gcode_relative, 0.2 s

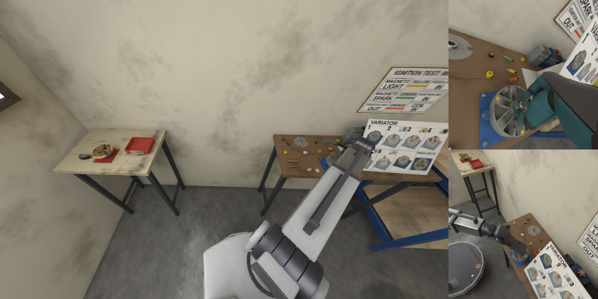R 458 -578 74, -3 1 -100, 61 -79 -2, 3, tips 16 30 122, 16 64 123, 7 32 73, -8 29 66, -17 31 58. Base. Camera 30 158 760, 65 -9 -75, -14 -99 0

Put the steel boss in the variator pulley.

G91 G1 X0.0 Y0.0 Z0.0 A0.0 B0.0 C0.0 S0.0
M100 (thumb) -0.5 -4.2 1.2
M100 (index) -0.6 2.2 0.6
